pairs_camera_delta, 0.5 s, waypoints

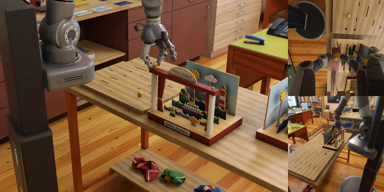R 45 -143 1755, 4 88 48, 68 -37 63, 24, tips 0 -24 174, 30 106 172, 0 23 177, -30 95 176. Base. Camera 917, 0 -90 -44

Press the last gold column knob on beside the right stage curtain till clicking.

position x=-1 y=-16 z=-4 grip=+7 thumb thumb_x=+0 thumb_y=-4 thumb_z=+1 index index_x=+0 index_y=+8 index_z=-6 middle middle_x=+0 middle_y=+3 middle_z=+1 ring ring_x=+0 ring_y=+12 ring_z=-6 | base forward=+0 left=+0 turn_left=+0.0
